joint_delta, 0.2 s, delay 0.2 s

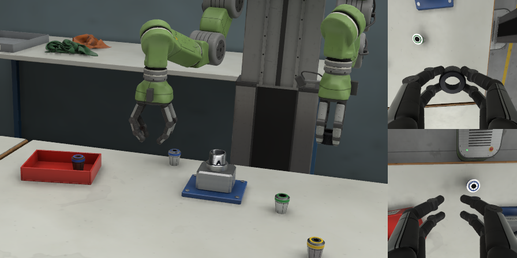R joints 14 -20 47 80 128 137 24, 426 -288 86, 0 -1 -100, 0 100 -1, 30, tips 18 -23 147, 18 23 146, -18 23 147, -18 -23 146. L joints -7 -9 58 66 117 151 117, 495 151 158, 0 0 -100, -99 12 0, 29, tips 19 23 146, 18 -23 146, -18 -24 146, -18 24 146. Torso joints 843. Base. Camera 1787 73 544, -94 -18 -30, -20 98 5

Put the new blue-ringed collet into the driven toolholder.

R427422503579491517561499i500500500m500500500r500499500 L500502499499500500500485t499484494i503523491m503525490r503475490 B500500500
